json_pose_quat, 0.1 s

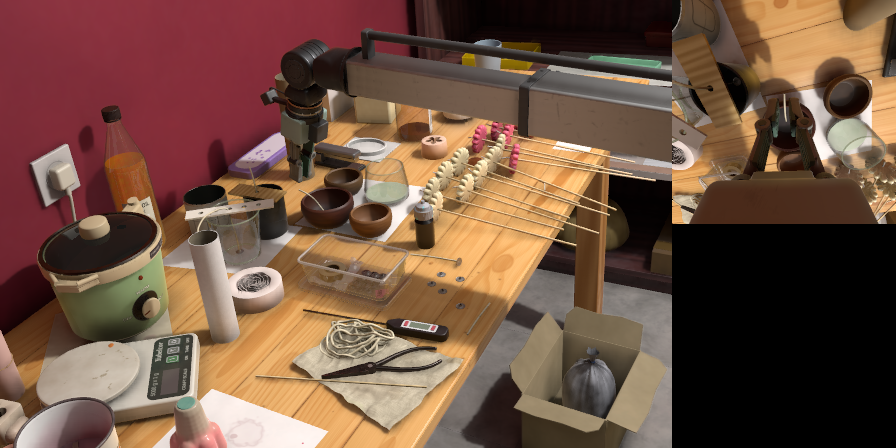R 934 -658 857, 19 -17 -97, -67 -74 0, 12. Base. Camera 812 755 1534, 4 -87 -49, -99 2 -12
{"arm": {"position": [0.934, -0.658, 0.857], "rotation": [0.045, 0.924, -0.359, 0.120], "gripper": 0.012}, "base": [0.000, 0.000, 0.000]}

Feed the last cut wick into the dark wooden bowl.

{"arm": {"position": [0.902, -0.621, 0.888], "rotation": [0.041, 0.896, -0.428, 0.111]}}
